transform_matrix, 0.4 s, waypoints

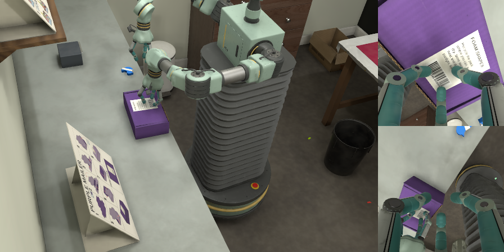R 465 -196 1050, 11 15 -98, -99 10 -9, 38, tips 0 -27 146, 23 14 147, -24 14 147. L 495 -8 949, 12 -1 -99, 99 -10 12, 39, tips 0 29 147, 24 -13 146, -24 -13 146. Base. Camera 994 1342 2269, -32 -62 -72, -91 41 6
right matrix: -0.087 -0.990 0.109 0.465 -0.984 0.103 0.146 -0.196 -0.155 -0.094 -0.983 1.050; gripper: 0.038; thumb: 0.000 -0.027 0.146; index: 0.023 0.014 0.147; middle: -0.024 0.014 0.147
left matrix: 0.098 0.988 0.120 0.495 0.995 -0.098 -0.011 -0.008 0.001 0.120 -0.993 0.949; gripper: 0.039; thumb: 0.000 0.029 0.147; index: 0.024 -0.013 0.146; middle: -0.024 -0.013 0.146
base: 0.000 0.000 0.000

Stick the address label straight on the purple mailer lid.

right matrix: -0.087 -0.990 0.108 0.466 -0.984 0.102 0.145 -0.196 -0.155 -0.094 -0.984 1.050; thumb: 0.000 -0.027 0.147; index: 0.024 0.014 0.147
left matrix: 0.098 0.990 0.105 0.498 0.994 -0.093 -0.052 0.059 -0.042 0.110 -0.993 0.995; gripper: 0.079; thumb: 0.000 0.045 0.147; index: 0.041 -0.024 0.146; middle: -0.041 -0.024 0.146
